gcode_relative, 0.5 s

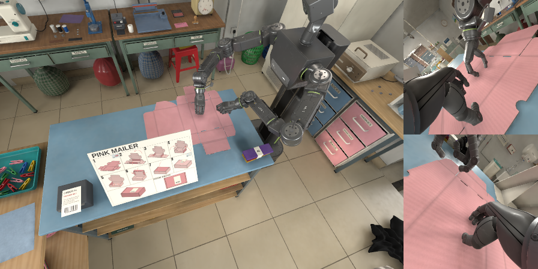R 583 -27 834, 3 0 -100, 20 98 0, 32, tips 13 25 102, 17 72 105, 4 67 104, -11 72 102, -23 74 92. L 476 58 876, 24 -9 -97, -92 31 -26, 25, tips 13 -14 90, 13 -66 92, 5 -36 63, -9 -34 56, -18 -33 50. Base. Camera 870 713 1777, -21 -50 -84, -95 30 6

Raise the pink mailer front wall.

T1 G91 G1 X-0.2 Y0.0 Z-0.9 A0.0 B0.0 C0.0 S57.7
T1 M100 (thumb) -1.1 -26.5 2.7
T1 M100 (index) 1.3 12.0 1.3
T1 M100 (middle) -1.1 8.3 1.6
T1 M100 (ring) 0.0 1.2 0.0
T1 M100 (little) -0.2 0.8 0.2
T2 G91 G1 X-0.3 Y0.1 Z0.2 A0.0 B0.0 C0.0 S24.9
